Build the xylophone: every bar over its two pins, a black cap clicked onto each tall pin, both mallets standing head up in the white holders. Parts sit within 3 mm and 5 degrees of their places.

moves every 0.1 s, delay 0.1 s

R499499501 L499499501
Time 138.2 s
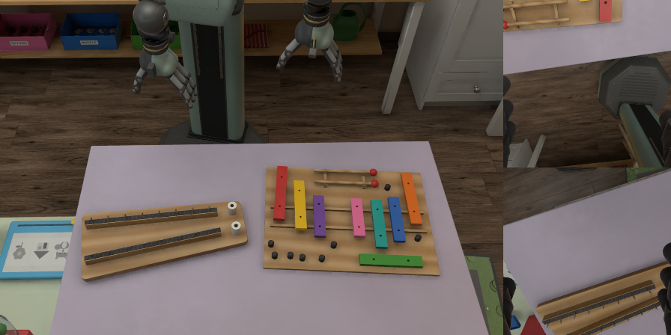C552 R441734489500600500598500479126t500425645i523574647m500574647r477574647e383647538 L535720500500600499402500520126t500576645i523426647m500426647r477426647e568640568

R499502501 L499502501
R499509502e501510499 L499508502e500509498
R499517502e501519499 L499517502e500518499
R499523501e501524499 L499523501e500523498
R499524500e500523498 L499524501e500522497
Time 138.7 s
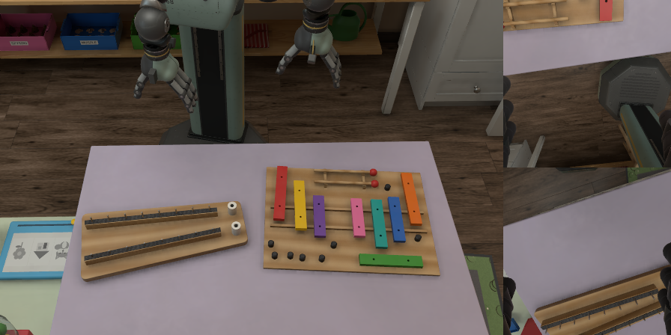C552 R441742489500600500598500479126t500425645i523574647m500574647r477574647e383654538 L534729500500600499402500520126t500576645i523426647m500426647r477426647e568646568

R499524501e500523498 L499523502e501522498
R499520502e501521499 L500519501e499520499
R499516502e501519501 L500516501e498519499
R499510502e502516502 L499510502e497516500
Re502508501
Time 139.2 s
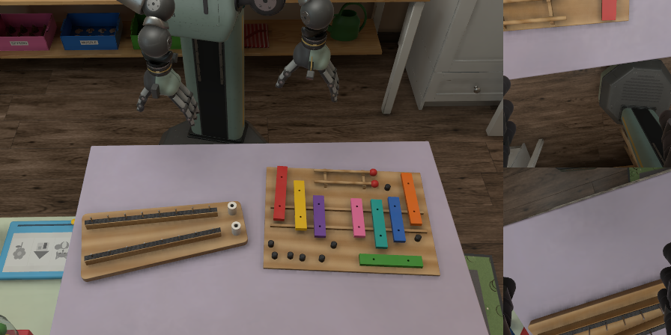C552 R441751489500600500598500479126t500425645i523574647m500574647r477574647e383664538 L535738500500600499402500519126t500576645i523426647m500426647r477426647e568657568

hold
L499499501
hold
hold
B501500498
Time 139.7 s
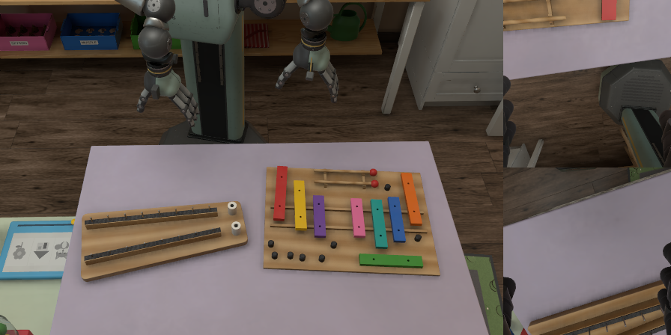C552 R441751489500600500598500479126t500425645i523574647m500574647r477574647e383665538 L535738500500600499402500520126t500576645i523426647m500426647r477426647e568657568

B503498490
B507495477
R498500500 B511492464
B515489453
B518486443
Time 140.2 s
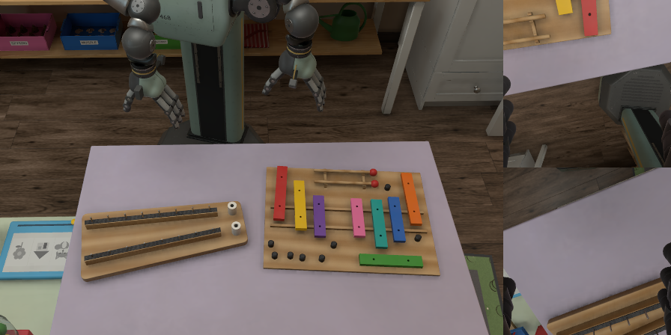C552 R425751487500600500595500470126t500425645i523574647m500574647r477574647e373665542 L519738489500600499404500529126t500576645i523426647m500426647r477426647e559657553

B521484433
B522483427
B522482425
B522482424
B522482426
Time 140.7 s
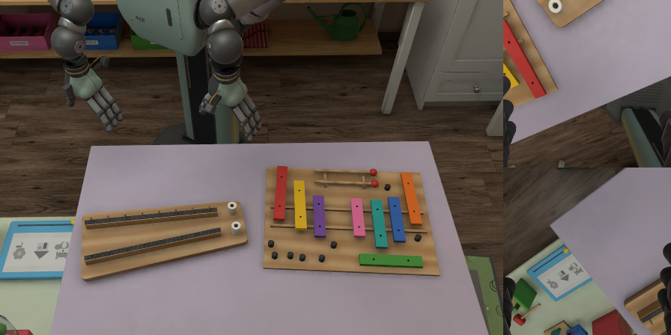C552 R376751492500600500582500443126t500425645i523574647m500574647r477574647e345665558 L467738466500600499417500556126t500576645i523426647m500426647r477426647e528657519

B521484431
B519486438
B516488447
B512490458
B509493469
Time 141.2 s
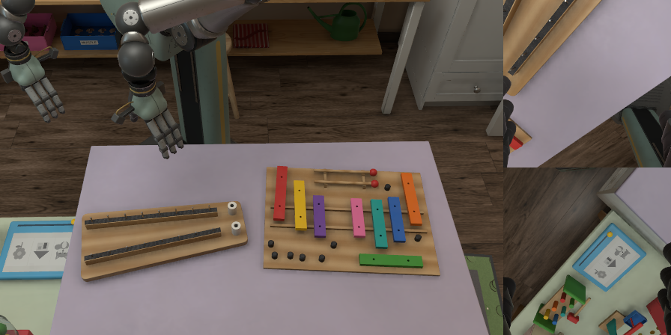C552 R345751504500600500569500427126t500425645i523574647m500574647r477574647e327665576 L428738459500600499430500572126t500576645i523426647m500426647r477426647e497657498

B505496483
hold
hold
hold
hold
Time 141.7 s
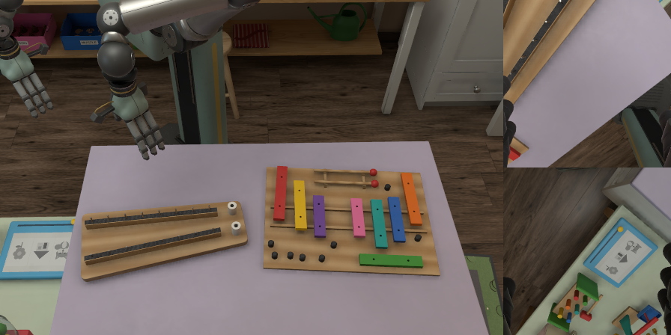C552 R343751505500600500568500426126t500425645i523574647m500574647r477574647e325665578 L426738459500600499432500573126t500576645i523426647m500426647r477426647e493657495

hold
hold
hold
hold
L503500501500497500500t500498500i500501500m500501500r500501500
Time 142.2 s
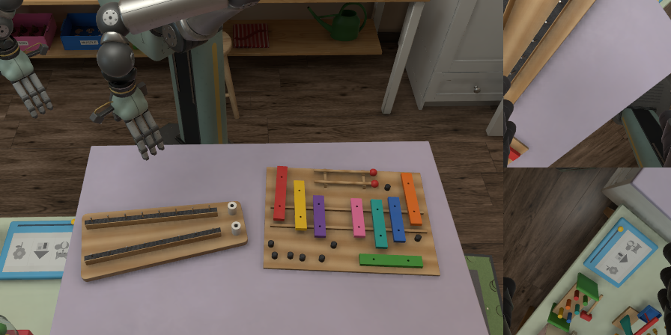C552 R343751505500600500568500426126t500425645i523574647m500574647r477574647e325665578 L425738459500600499432500573126t500576645i523426647m500426647r477426647e492657495

L505501501500494500500t500495500i500505500m500505500r500505500
L508502502500489500500t500492500i500508500m500508500r500508500
L512503502500485499500t500490500i500510500m500510500r500510500e506500505
L515504502500483499500t500490500i500510500m500510500r500510500e505497510
L515504502500482500500t500491500i500511500m500511500r500511500e508500507
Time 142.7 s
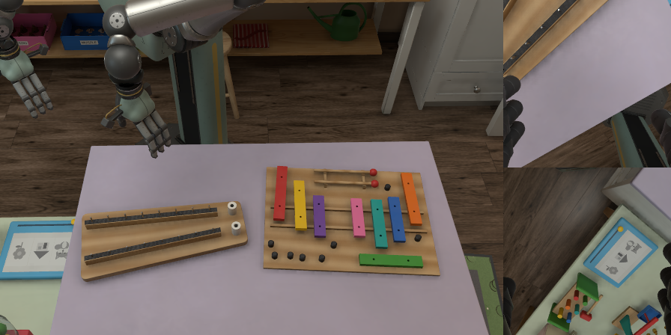C552 R343751505500600500568500426126t500425645i523574647m500574647r477574647e325665578 L431740459500600500416500554107t500564645i523439647m500439647r477439647e496658498

L515504502500481500500t500493500i500511500m500511500r500511500e510505502
L516504501500481499500t500494500i500511500m500511500r500511500e507502505
L516504501500481499500t500494500i500511500m500511500r500511500e504497510
L515504502500481499500t500493500i500511500m500511500r500511500e506499508
L515504502500481499500t500492499i500511500m500511500r500511500
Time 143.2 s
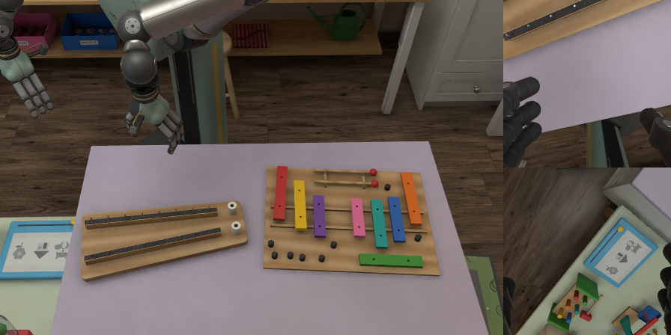C552 R343751505500600500568500426126t500425645i523574647m500574647r477574647e325665578 L439742459501600500403501523084t500556646i523454647m500454647r477454647e501659502

L515504501500481500500t500491499i500511500m500511500r500511500
L516504501500481500500t500490500i500512500m500512500r500512500
L516505501500482499500t500490500i500512500m500512500r500512500e506501507
L515505502500482499500t500490500i500505500m500505500r500505500e502494512
L515504502500481499500t500490500i500505500m500505500r500505500e504497510
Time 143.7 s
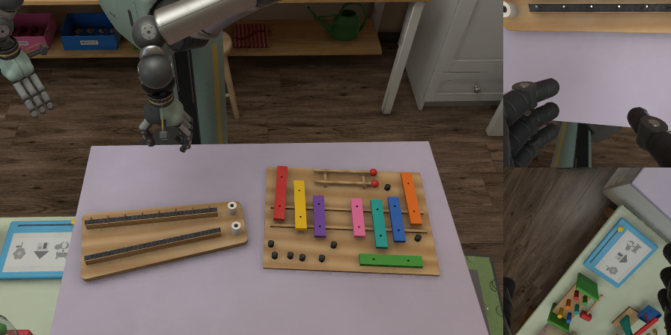C552 R343751505500600500568500426126t500425645i523574647m500574647r477574647e325665578 L447745459501600501401501488056t500543645i523469647m500469647r477469647e505660505

L515503502500481500500t500490500i500504500m500504500r500504500
L516504501500481500500t500489500
L516505501500481500500t500497499i500503499m500503499r500503499
L515504501500482499500t500489497i500506498m500506498r500506498
L515504502500481499500t500498500i500500499m500500499r500500499
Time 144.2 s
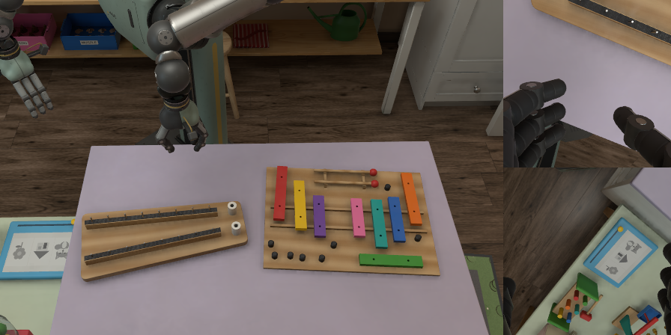C552 R343751505500600500568500426126t500425645i523574647m500574647r477574647e325665578 L456748459500600502411501454040t500532645i523474646m500474646r477474646e510663509

L515504502500481500500t500498500i500500501m500500501r500500501
L515504501501481500500t500492499i500503500m500503500r500503500
L516504501501481500500t500500501i500499501m500499501r500499501
L515505501500482500500t500500501i500498500m500498500r500498500
L515505502500482499500t500502501
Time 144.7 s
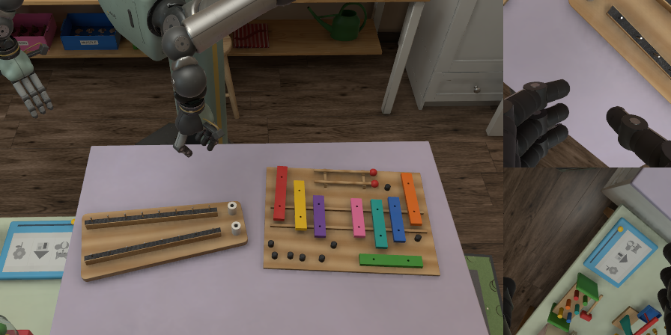C552 R343751505500600500568500426126t500425645i523574647m500574647r477574647e325665578 L464751459499600503433501426035t500528645i523475647m500475647r477475647e515667512

L516504502500481499500e503500508
L516504501500481500500e499492512
L515504502500481500500e500494511
L515504502500481500500e503501507
L515504501500482500500
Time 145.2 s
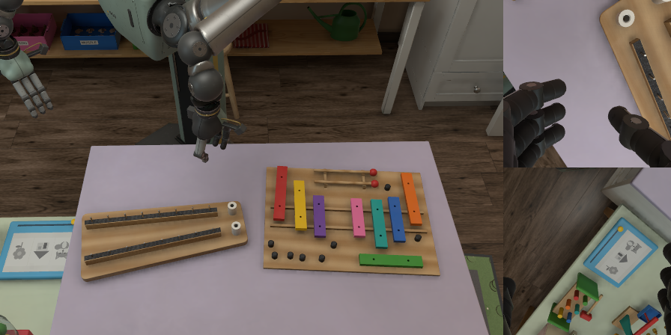C552 R343751505500600500568500426126t500425645i523574647m500574647r477574647e325665578 L473754460498600503463502407038t500528645i523473647m500473647r477473647e517666518

L516504501500482500500
L516504501500481500500
L516504501500481500500
L515504502500481500500
L515504502500481500500
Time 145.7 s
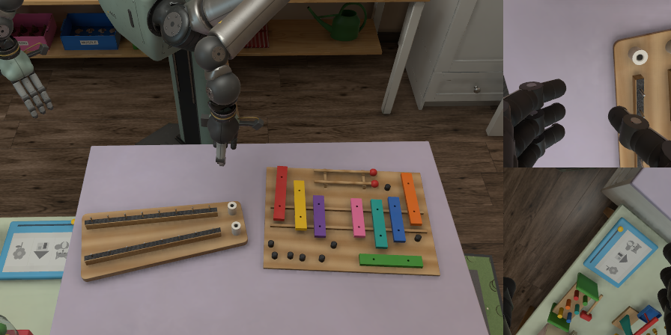C552 R343751505500600500568500426126t500425645i523574647m500574647r477574647e325665578 L482757460496600502502502400038t500528645i523473647m500473647r477473647e520669522

L515504501500481500500
L515504501500481500500
L515505501500481500500
L516505502500481500500
L516504502500481500500
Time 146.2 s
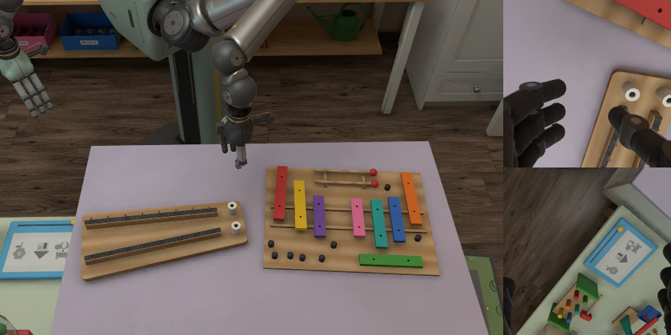C552 R343751505500600500568500426126t500425645i523574647m500574647r477574647e325665578 L490760460495600501537503407038t500528645i523473647m500473647r477473647e523672526

L516504501500481500500
L515504501500482500500
L515504501500482500500
L515504502500481500500
L515504502500481500500
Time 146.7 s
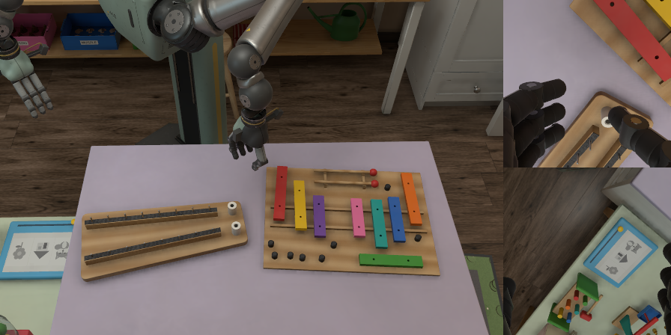C552 R343751505500600500568500426126t500425645i523574647m500574647r477574647e325665578 L499763460494600499567504426038t500528645i523473647m500473647r477473647e526674529

L515504501500481500500
L516504501500481500500
L515504501499482500500
L515505502499481500500
L515504502500481500500
